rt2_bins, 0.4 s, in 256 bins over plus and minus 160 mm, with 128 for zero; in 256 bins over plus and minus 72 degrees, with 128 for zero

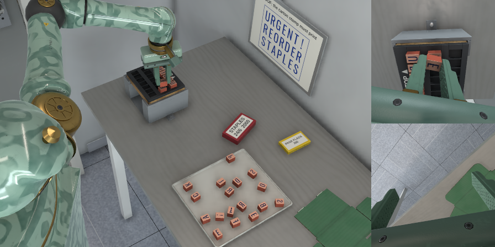R 467 -228 263, 0 0 -100, 0 100 0, 110. L 281 625 137, 1 -1 -100, -96 -29 -1, 21. Base. Camera 365 -373 1066, -1 66 -75, 100 2 0

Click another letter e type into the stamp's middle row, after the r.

0 128 128 128 128 128 128 0 119 139 125 127 128 150 255 128 128 128
